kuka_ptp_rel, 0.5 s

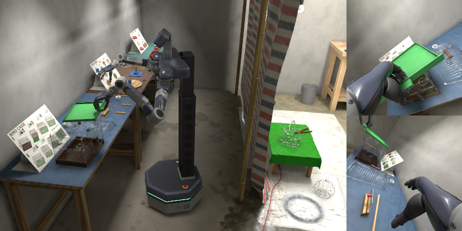R joints 82 78 -75 90 118 -56 -45, 522 -317 259, 31 28 -91, 67 61 42, 96, tips 15 -12 123, 21 106 124, 4 106 125, -13 107 122, -28 104 102. L joints 65 73 -47 96 71 -86 3, 527 341 313, 17 -5 -98, -96 23 -17, 22, tips 15 -28 124, 21 -65 126, 4 -65 125, -13 -65 122, -28 -61 109. Torso joints 587. Base. Camera 374 2201 1185, -15 -88 -46, -98 17 -1

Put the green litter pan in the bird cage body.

R: PTP_REL {A1 -0.22, A2 -0.04, A3 -0.03, A4 -0.34, A5 0.02, A6 -0.04, A7 -0.14}
L: PTP_REL {A1 -0.21, A2 0.06, A3 -0.12, A4 -0.20, A5 -0.12, A6 0.09, A7 0.03}
L: GRIP(7.3)
SET_base({forward -20.8, left 55.6, turn_left 10.32})
